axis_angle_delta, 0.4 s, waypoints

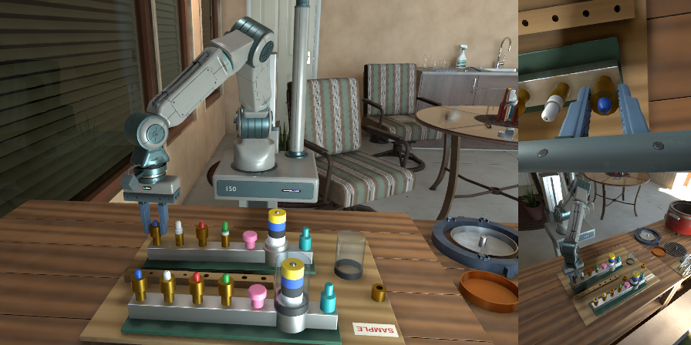R 588 -173 895, 0 0 -100, -5 -100 0, 26. Base. Camera 1330 115 1308, -94 -7 -34, -8 100 0

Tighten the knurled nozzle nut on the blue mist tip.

position: -0.1 0.1 -0.1; rotation: 0.00 0.00 -1.00 39.4; gripper: 1.7
base: 0.0 0.0 0.0
